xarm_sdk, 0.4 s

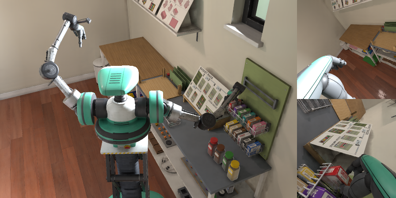R 304 -757 341, 8 -41 -91, 91 40 -10, 12, tips 15 28 124, 15 65 125, 7 45 63, -10 42 56, -22 42 51. L 393 267 793, 0 0 -100, -100 0 0, 96, tips 15 12 123, 21 -106 124, 4 -106 125, -13 -107 122, -28 -104 102. Base. Camera -1250 -210 1543, 80 3 -60, 1 -100 -4
right.set_servo_cartesian([303.6, -757.5, 340.6, -173.6, 24.2, 116.4])
right.set_gripper_position(105)
right.move_thumb(14.7, 28.1, 123.8)
right.move_index(15.0, 64.8, 125.3)
right.move_middle(6.6, 45.2, 63.0)
right.move_ring(-9.8, 42.5, 56.1)
right.move_little(-21.8, 41.5, 50.9)
left.set_servo_cartesian([393.1, 267.0, 793.3, 179.9, 0.0, -89.9])
left.set_gripper_position(850)
left.move_thumb(15.0, 12.0, 123.1)
left.move_index(21.1, -105.7, 124.2)
left.move_middle(4.0, -106.2, 125.3)
left.move_ring(-12.6, -106.9, 121.5)
left.move_little(-28.2, -104.4, 102.2)
base.move(0.0, 0.0, 0.0)

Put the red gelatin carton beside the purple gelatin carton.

right.set_servo_cartesian([302.8, -757.2, 334.1, -173.6, 24.2, 116.4])
right.set_gripper_position(0)
right.move_thumb(14.5, 40.1, 120.8)
right.move_index(17.0, 51.8, 121.3)
right.move_middle(6.6, 44.9, 63.3)
right.move_ring(-10.0, 42.7, 56.1)
right.move_little(-21.5, 41.5, 50.8)
left.set_servo_cartesian([393.2, 267.5, 792.9, 180.0, 0.0, -89.9])
base.move(0.1, -0.1, 0.0)
